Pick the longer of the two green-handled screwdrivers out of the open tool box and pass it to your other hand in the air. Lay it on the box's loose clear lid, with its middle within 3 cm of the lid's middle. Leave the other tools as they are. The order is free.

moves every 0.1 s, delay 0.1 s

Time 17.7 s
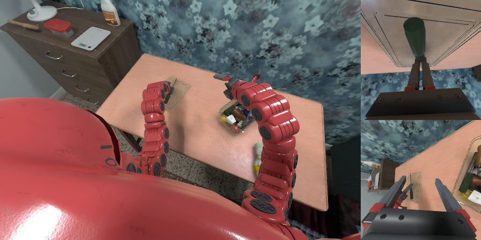C561 R545632368478561576561570462080e576620279 L487680402523573564406500533006e475644311

hold
hold
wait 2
L499494499
L499487498500500500540
L498476495500500500540
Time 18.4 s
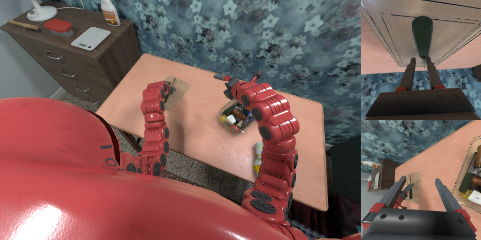C561 R545632367478561576561570462080e576620279 L487679402523573564406500533028e475644311

L498466492500500500540
L497462489500500500540
L497463489500500500527
L497468490
L497475492
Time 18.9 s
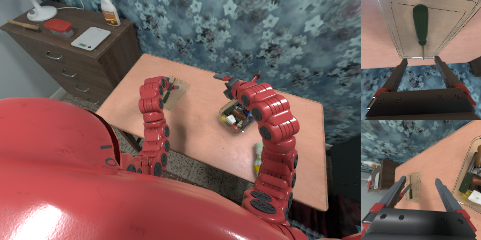C561 R545632368478561576561570462080e576620279 L486667399523573565406500533080e475639311

L498483494
L499489497
hold
hold
hold
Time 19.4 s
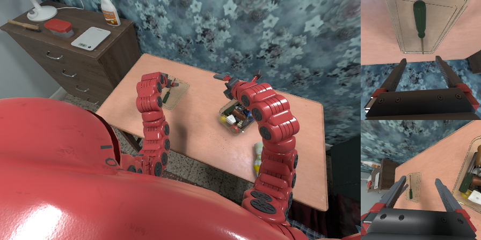C561 R545632367478561576561570462080e576620279 L485661398523573565406500533080e475637312

hold
hold
hold
hold
hold
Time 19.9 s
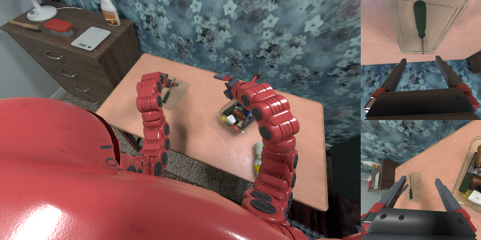C561 R545632367478561576561570462080e576620279 L485662398523573564406500533080e475637312

hold
hold
hold
hold
hold
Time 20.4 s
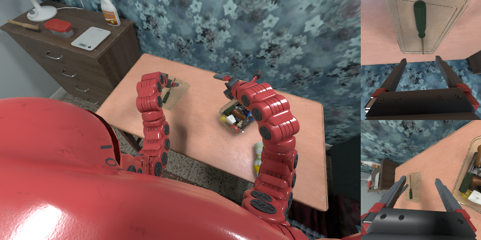C561 R545632367478561576561570462080e576620279 L485662398523573564406500533080e475637312

done
